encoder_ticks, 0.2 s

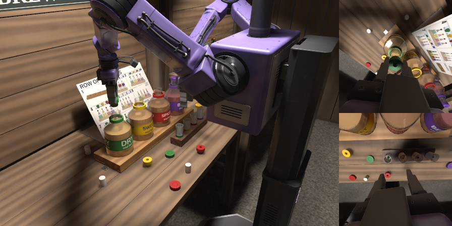R joints 126 24 54 129 -55 -66 97, 335 -59 201, 0 -1 -100, 18 -98 1, 60. L joints 142 30 30 104 -28 -71 96, 499 208 275, 0 0 -100, 61 -79 0, 35. Torso joints 746. Base. Camera -190 795 671, 52 -72 -46, -81 -58 -1
3479,2318,2666,3511,1424,1292,3152,60,3667,2387,2390,3232,1724,1237,3138,35,746,0,0,2048

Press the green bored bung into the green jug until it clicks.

3428,2178,2647,3544,1273,1407,3348,60,3668,2387,2389,3232,1724,1237,3138,25,746,0,0,2048
